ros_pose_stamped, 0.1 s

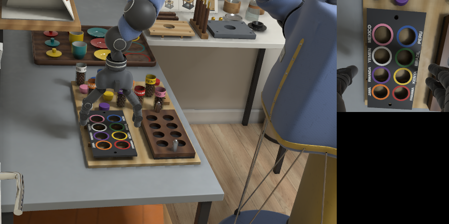R 722 230 77, 0 0 -100, -98 -20 0, 141, tips 0 -83 177, 15 81 178, -15 80 178. Base. Camera 727 1701 960, -10 -86 -49, -99 4 13
pose: {position: {x: 0.7216, y: 0.2300, z: 0.0769}, orientation: {x: -0.776, y: 0.631, z: 0.000, w: 0.000}}
gripper: {position: 0.1411}
thumb: {thumb_x: 0.0000, thumb_y: -0.0828, thumb_z: 0.1765}
index: {index_x: 0.0152, index_y: 0.0813, index_z: 0.1778}
middle: {middle_x: -0.0152, middle_y: 0.0804, middle_z: 0.1779}
base: {forward: 0.0000, left: 0.0000, turn_left: 0.000}

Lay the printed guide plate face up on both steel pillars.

pose: {position: {x: 0.7213, y: 0.2299, z: 0.0544}, orientation: {x: -0.776, y: 0.631, z: 0.000, w: 0.000}}
gripper: {position: 0.1414}
thumb: {thumb_x: 0.0000, thumb_y: -0.0834, thumb_z: 0.1763}
index: {index_x: 0.0152, index_y: 0.0812, index_z: 0.1779}
middle: {middle_x: -0.0152, middle_y: 0.0800, middle_z: 0.1786}
base: {forward: 0.0000, left: 0.0001, turn_left: 0.000}
